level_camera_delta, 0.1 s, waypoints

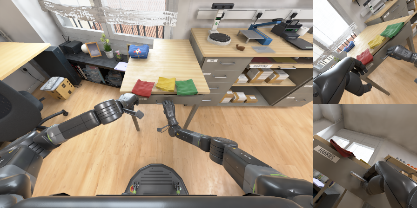R 53 635 489, -24 33 91, -9 -94 32, 0, tips 16 41 123, 20 50 124, 4 45 122, -12 47 122, -28 49 109. L -118 475 334, 4 98 20, -21 21 -96, 33, tips 15 -23 125, 21 -71 126, 4 -71 126, -13 -71 122, -27 -73 109. Base. Head 0 49. Camera 1338, 0 80 60, 100 0 0

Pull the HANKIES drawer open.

R499497491500500500500t503528486i500485493m501498499r500501500l501499500 L500500499500500500501t500500500i500500500m500500500r500501500l500500500 B500500500 E504501
